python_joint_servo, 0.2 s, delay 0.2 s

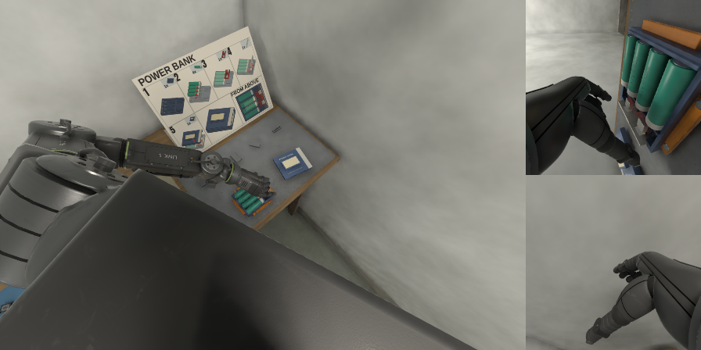R joints -22 141 60 124 -114 51 -7, 494 -46 637, 57 77 -27, 78 -62 -13, 81, tips 13 -10 103, 18 89 104, 3 90 105, -11 90 102, -24 88 86. L joints 18 65 -69 111 -61 13 37, 364 160 38, 68 -28 -68, 37 93 -1, 57, tips 13 8 104, 12 -87 104, 5 -36 62, -8 -34 55, -18 -33 50. Torso joints 868. Base. Head 28 63. Camera 108 30 666, 40 21 -89, 47 -88 0
right.servo_j([-0.389, 2.456, 1.041, 2.165, -1.989, 0.891, -0.118])
right.gripper.move(0.081)
right.move_thumb(0.013, -0.010, 0.103)
right.move_index(0.018, 0.089, 0.104)
right.move_middle(0.003, 0.090, 0.105)
right.move_ring(-0.011, 0.090, 0.102)
right.move_little(-0.024, 0.088, 0.086)
left.servo_j([0.321, 1.134, -1.212, 1.937, -1.068, 0.219, 0.646])
left.gripper.move(0.057)
left.move_thumb(0.013, 0.008, 0.104)
left.move_index(0.012, -0.087, 0.104)
left.move_middle(0.005, -0.036, 0.062)
left.move_ring(-0.008, -0.034, 0.055)
left.move_little(-0.018, -0.033, 0.050)
torso.move(0.868)
base.move(0.000, 0.000, 0.000)
head.move(0.487, 1.098)

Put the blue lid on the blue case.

left.servo_j([0.923, 1.113, -1.929, 2.052, -0.850, -0.283, 0.763])
left.gripper.move(0.053)
left.move_thumb(0.013, 0.005, 0.104)
left.move_index(0.012, -0.084, 0.105)
left.move_middle(0.005, -0.037, 0.061)
left.move_ring(-0.008, -0.033, 0.055)
